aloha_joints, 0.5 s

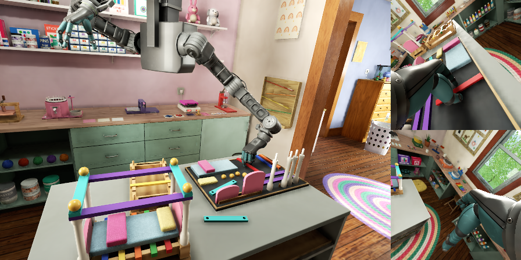R joints 112 15 -91 92 -105 86 -102, 544 49 517, 0 0 -100, 100 0 0, 96, tips 15 -12 123, 21 106 124, 4 106 125, -13 107 122. L joints -46 25 53 79 92 -70 -95, 93 636 23, -1 0 -100, -91 42 0, 13, tips 15 -27 125, 15 -67 126, 6 -43 74, -10 -40 66. Torso joints 605. Base. Camera 1006 909 507, -79 -51 -34, -56 82 6
[-0.811, 0.436, 0.924, 1.375, 1.602, -1.226, -1.655, 0.14, 0.015, -0.027, 0.125, 0.015, -0.067, 0.126, 0.006, -0.043, 0.074, -0.010, -0.040, 0.066, 1.955, 0.262, -1.590, 1.614, -1.827, 1.496, -1.778, 1.00, 0.015, -0.012, 0.123, 0.021, 0.106, 0.124, 0.004, 0.106, 0.125, -0.013, 0.107, 0.122, 0.605, 0.000, 0.000, 0.000]

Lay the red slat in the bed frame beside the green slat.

[-0.812, 0.436, 0.924, 1.376, 1.600, -1.224, -1.655, 0.04, 0.015, -0.033, 0.125, 0.015, -0.059, 0.126, 0.006, -0.044, 0.074, -0.010, -0.040, 0.066, 1.955, 0.262, -1.590, 1.614, -1.827, 1.496, -1.778, 1.00, 0.015, -0.012, 0.123, 0.021, 0.106, 0.124, 0.004, 0.106, 0.125, -0.013, 0.107, 0.122, 0.605, 0.000, 0.000, 0.000]
